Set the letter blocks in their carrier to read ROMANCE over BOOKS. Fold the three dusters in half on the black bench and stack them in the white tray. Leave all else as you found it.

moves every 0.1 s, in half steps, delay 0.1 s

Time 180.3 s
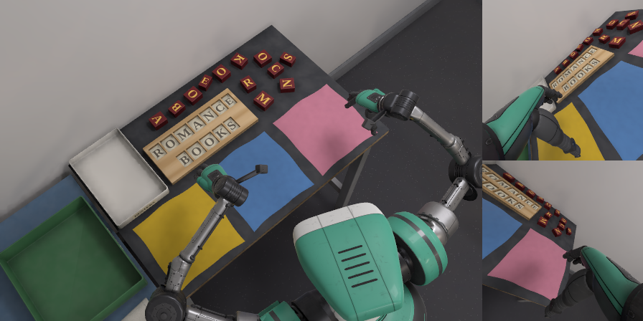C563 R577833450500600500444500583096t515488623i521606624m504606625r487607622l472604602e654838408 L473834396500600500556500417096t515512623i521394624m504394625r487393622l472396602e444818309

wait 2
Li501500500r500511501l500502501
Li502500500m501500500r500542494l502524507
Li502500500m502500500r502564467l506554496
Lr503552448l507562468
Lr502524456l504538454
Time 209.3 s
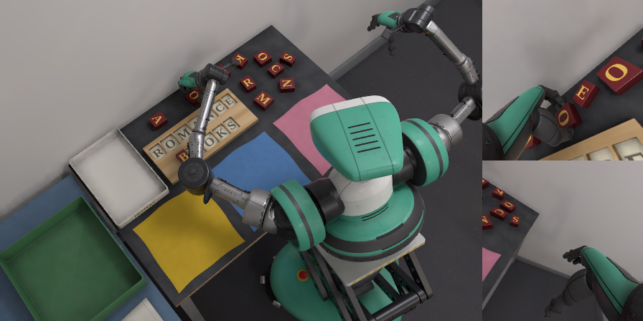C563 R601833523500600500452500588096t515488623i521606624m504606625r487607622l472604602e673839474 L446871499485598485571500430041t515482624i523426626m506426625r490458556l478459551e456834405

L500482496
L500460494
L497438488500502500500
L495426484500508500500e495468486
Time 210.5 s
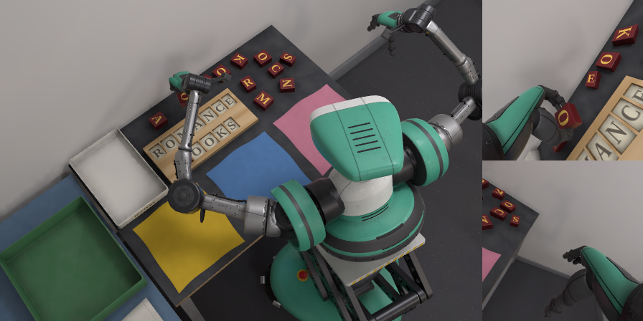C563 R601833523500600500452500588096t515488623i521606624m504606625r487607622l472604602e673839474 L441855486480598492536500407041t514482624i523426626m506426625r490458556l478458551e450830387

L488496469500534498500
L488496467500534500500
L490496467502534500500
L490496469502534498500e499496458
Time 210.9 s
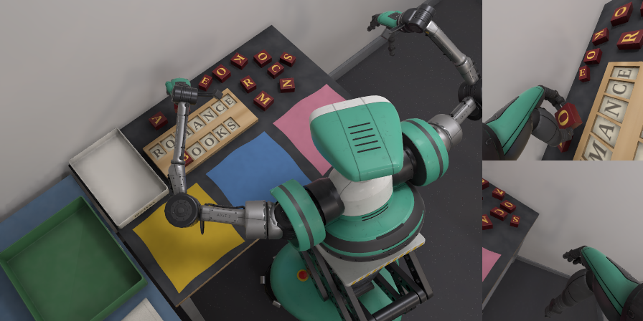C563 R601833523500600500452500588096t515488623i521606624m504606625r487607622l472604602e673839474 L438854479479598497511500401041t514482624i523426626m506426625r490458556l478458551e449832378

L488498469500534498500
L488498469500534500500
L488502469500534500500
L488502469500534500500
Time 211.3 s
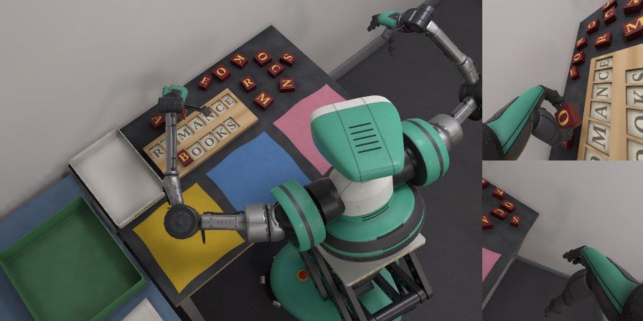C563 R601833523500600500452500588096t515488623i521606624m504606625r487607622l472604602e673838474 L436854473479598503485500401041t514482624i523426626m506426625r490458556l478458551e449832370

L488502467500534500500
L488502467500534500500
L488502469500534500500
L488502469498534500500
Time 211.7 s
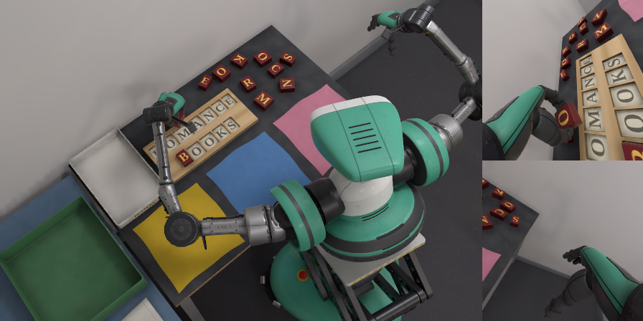C563 R601833523500600500452500588096t515488623i521606624m504606625r487607622l472604602e673838474 L433855466481598509460500408041t514482624i523426626m506426625r490458556l478458551e449832365

L488504469498534498500
L488504469500534498500
L488506469500534500500
L488508469500532500500
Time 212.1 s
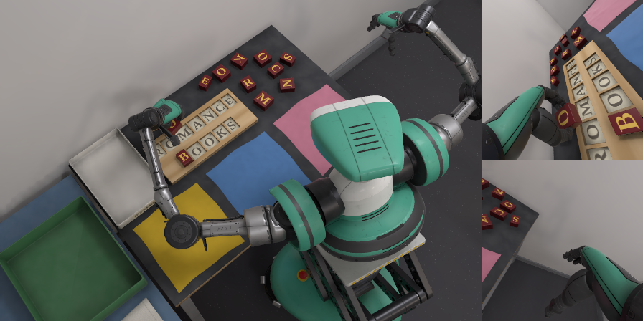C563 R601833523500600500452500588096t515488623i521606624m504606625r487607622l472604602e673838474 L431856460484598513438500421041t514482624i523426626m506426625r490458556l478458551e449833363

L490518473500528500500
L490532477500522500500
L493536482498512500500
L495532490
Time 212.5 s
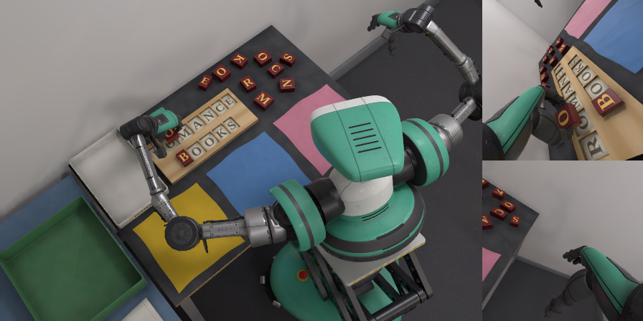C563 R601833523500600500452500588096t515488623i521606624m504606625r487607622l472604602e673838474 L428861454487598516424500435041t514482624i523426626m506426625r490458556l478458551e449834362

L500524494t502483497i500509498r500499499
L500514496
hold
hold
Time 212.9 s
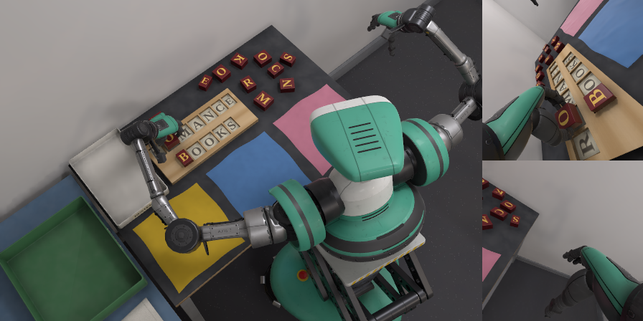C563 R601833523500600500452500588096t515488623i521606624m504606625r487607622l472604602e673838474 L428865453487598515424500435041t515482624i524426625m506426625r490457556l478458551e449835360

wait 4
L502498500
hold
hold
hold
L500500500
L498502498502498500500
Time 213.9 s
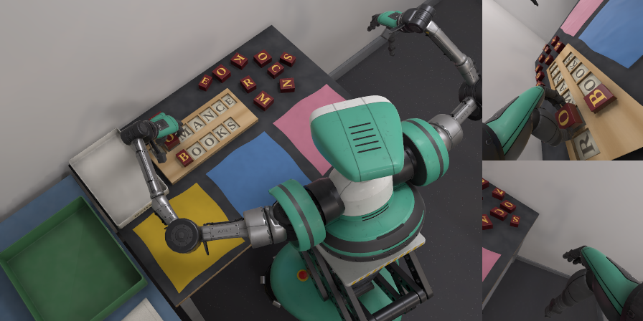C563 R601833523500600500452500588096t515488623i521606624m504606625r487607622l472604602e673838474 L428865453487598515424500435041t515482624i524426625m506426625r490457556l478458551e449835360

L498504498
L500504498
L502504498
L500504498
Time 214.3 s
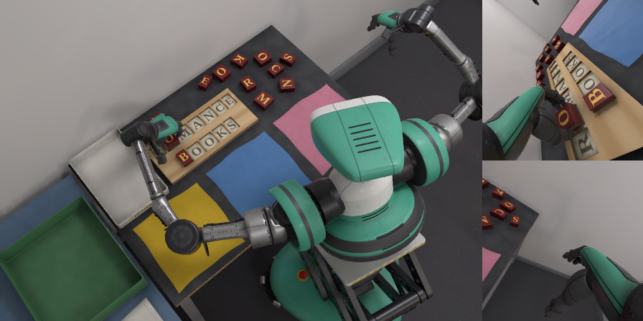C563 R601833523500600500452500588096t515488623i521606624m504606625r487607622l472604602e673838474 L428866453487598516425500434041t515482624i524426625m506426625r490457556l478458551e450835360

L500506500
L500506500
L500506500
L500506500
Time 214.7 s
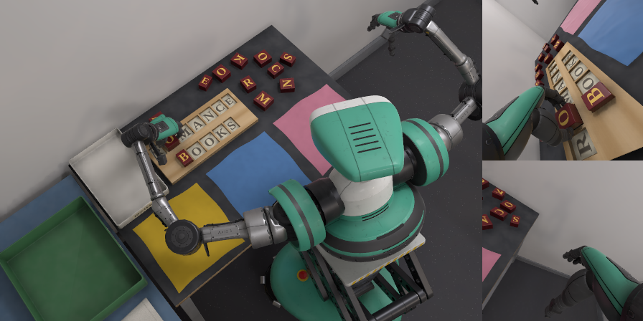C563 R601833523500600500452500588096t515488623i521606624m504606625r487607622l472604602e673838474 L428868453487598516425500434041t515482624i524426625m506426625r490457556l478458551e450836359

L500504498
L500502498
L500502500
L500502500
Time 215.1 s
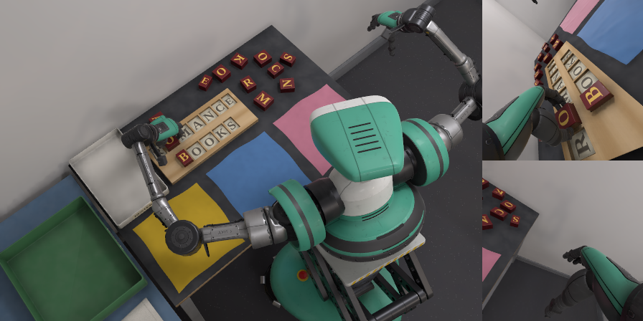C563 R601833523500600500452500588096t515488623i521606624m504606625r487607622l472604602e673838474 L428869453487598516425500434041t515482624i524426625m506426625r490457556l478458551e450836359

L500502500
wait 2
Lt501491499i499505499m500504499
Lt501500500i500501500m500501500
Lt500501500i500499500m500499500
Lt500501500i500498500m500498500
Lt500501500i500497500m500497500
Lt500502500i500497500m500497500
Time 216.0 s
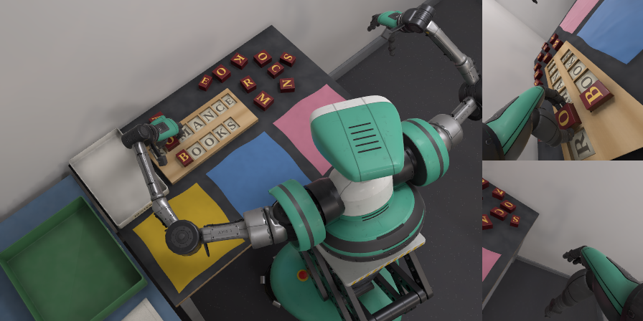C563 R601833523500600500452500588096t515488623i521606624m504606625r487607622l472604602e673838474 L428869453487598516425500434045t515484624i524424625m506424626r490457556l478458551e450836359

Lt500508500i500492500m500492500r500501504l500501503
Lt500508500i500491500m500491500
Lr500502507l501502506
Lr500501504l500501503
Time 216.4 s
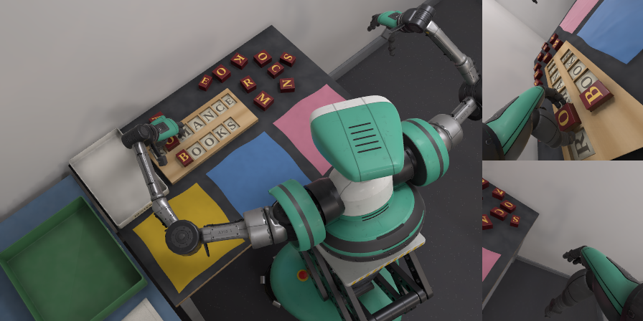C563 R601833523500600500452500588096t515488623i521606624m504606625r487607622l472604602e673838474 L428869453487598516425500434061t515491625i524416625m507415626r490458559l478459553e450836359

Lr500500502l500500503
Lr500500502l500500502
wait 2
Lr500500502l501500501
hold
L502496500
L502490498l500501501
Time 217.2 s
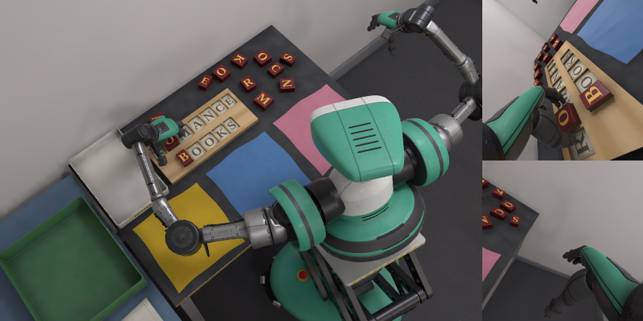C563 R601833523500600500452500588096t515488623i521606624m504606625r487607622l472604602e673838474 L428869453487598516425500434064t515493624i524414625m507414626r490459565l479460559e450836359

L500480498r500501501
L500470500
L500472500
hold
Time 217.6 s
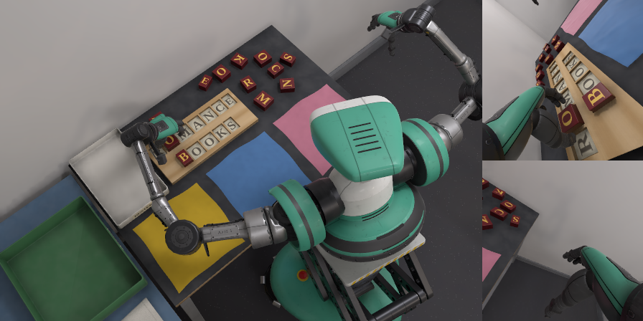C563 R601833523500600500452500588096t515488623i521606624m504606625r487607622l472604602e673838474 L428865453487598516425501434064t515493624i524414625m507414626r490460566l479461560e450835360

hold
hold
hold
L505482508500498500500e498490506
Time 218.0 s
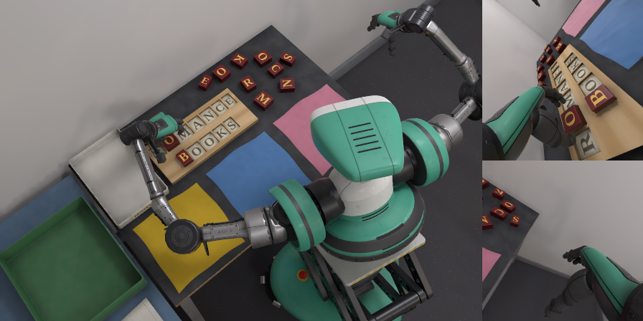C563 R601833523500600500452500588096t515488623i521606624m504606625r487607622l472604602e673838474 L428864453487598516425500434064t515493624i524414625m507414626r490460566l479461560e450835360

L509468515500496500500
L518468523500486500500
L522478527500476498500
L524484524500470498500
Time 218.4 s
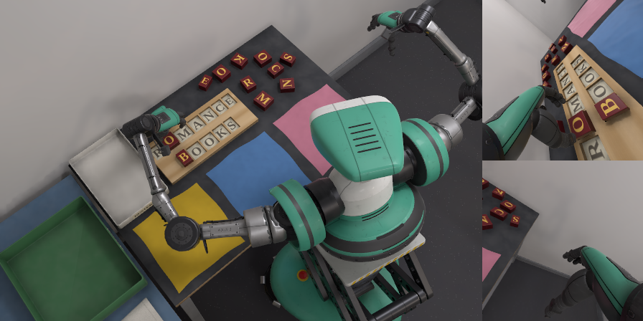C563 R601833523500600500452500588096t515488623i521606624m504606625r487607622l472604602e673838474 L431859456486598515430500429064t515493624i524414625m507414626r490460566l479461560e449833362

L524490524500468500500
L524494524498466500500
L524494524498466498500
L524494524500468498500
